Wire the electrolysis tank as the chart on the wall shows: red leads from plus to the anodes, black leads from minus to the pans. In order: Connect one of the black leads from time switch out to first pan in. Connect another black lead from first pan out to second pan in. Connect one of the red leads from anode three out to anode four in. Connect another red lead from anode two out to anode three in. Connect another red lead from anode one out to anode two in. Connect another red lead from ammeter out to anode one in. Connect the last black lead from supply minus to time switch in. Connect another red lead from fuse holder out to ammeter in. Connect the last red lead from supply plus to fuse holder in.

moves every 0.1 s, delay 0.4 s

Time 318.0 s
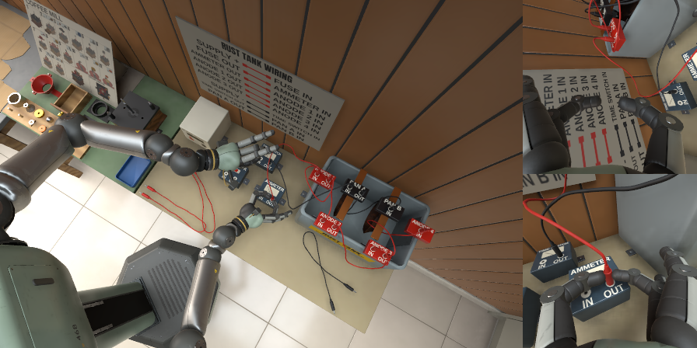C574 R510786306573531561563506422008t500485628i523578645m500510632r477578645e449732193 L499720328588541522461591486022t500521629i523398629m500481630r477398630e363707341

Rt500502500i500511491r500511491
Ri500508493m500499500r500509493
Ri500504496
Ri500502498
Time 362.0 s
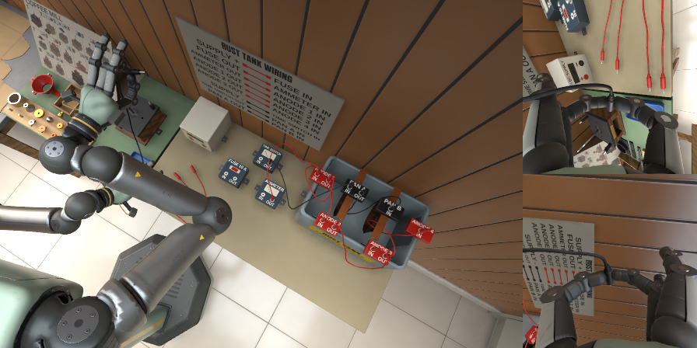C574 R430653353547511588485403520005t500486628i523578645m500509632r477577646e469698275 L397760317542577547438563453005t500514628i523413641m500491630r477416643e289736283

R518517492489502485500
R519516492489502485500
R519517492488502486500
R519517492487502486500
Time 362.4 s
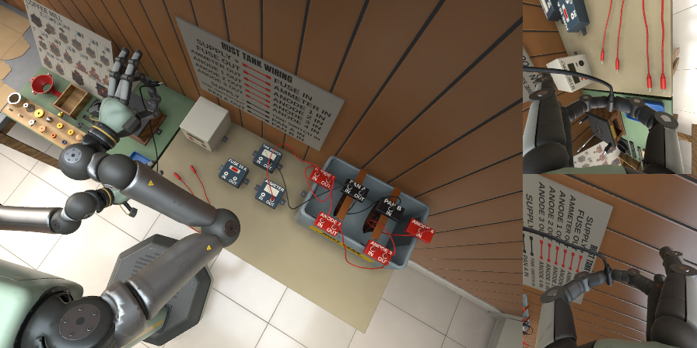C574 R439661350553513584465413535005t500486628i523578645m500509632r477577646e474701268 L397760317542577547438563453005t500514628i523413641m500491630r477416643e289736283

R518516492488502486500
R518516492488502486500
R518516492488502487500
R518517492487501487500
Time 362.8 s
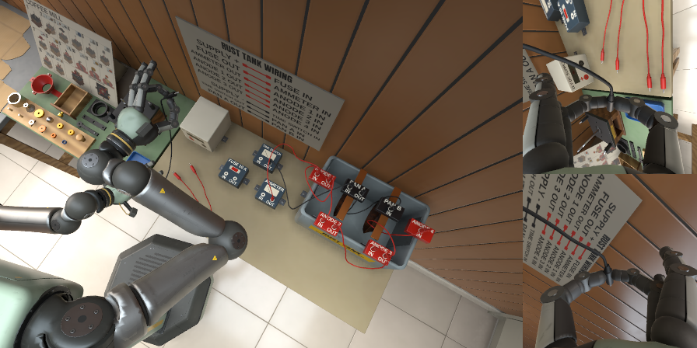C574 R448669347558515580449431550005t500486628i523578645m500509632r477577646e479703261 L397760317542577547438563453005t500514628i523413641m500491630r477416643e289736283

R518516492487501487500
R518516492487501487500
R519517492486501487500 L499500497
R519517492486501487500 L497504489
